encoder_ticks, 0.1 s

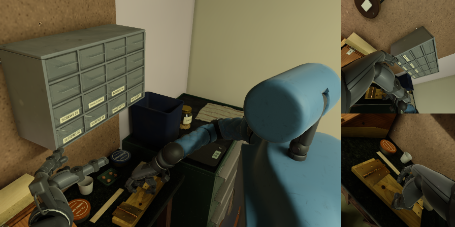R joints 38 54 -57 130 -155 83 -114, 424 -223 45, 1 0 -100, 100 -2 1, 17, tips 17 23 107, 26 69 109, 6 44 75, -13 40 67. L joints 47 32 -14 115 91 -64 86, 464 94 421, -24 -97 4, -93 25 26, 96, tips 17 13 122, 29 -106 124, 6 -107 125, -18 -107 121. Torso joints 516. Camera 208 508 780, 15 -87 -46, -98 -20 6
2480,2657,1400,3529,285,2992,752,17,17,23,107,26,69,109,6,44,75,-13,40,67,2581,2414,1891,3351,3082,1322,3026,96,17,13,122,29,-106,124,6,-107,125,-18,-107,121,516

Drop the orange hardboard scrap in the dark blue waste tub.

2481,2658,1394,3526,283,2986,755,17,17,23,107,26,69,109,6,44,75,-13,40,68,2576,2416,1891,3353,3083,1325,3022,96,17,13,122,29,-106,124,6,-107,125,-18,-107,121,519
